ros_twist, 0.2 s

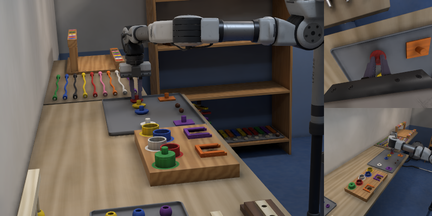R 735 -350 29, 1 0 -100, -100 0 -1, 14. Base. Camera 920 1574 481, -14 -96 -25, -99 15 -5

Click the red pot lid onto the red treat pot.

twist: {linear: {x: 0.000, y: 0.024, z: 0.090}, angular: {x: 0.00, y: 0.00, z: 0.00}}
gripper: {position: 0.007}
cmd_vel: {linear: {x: 0.000, y: 0.000}, angular: {z: 0.00}}
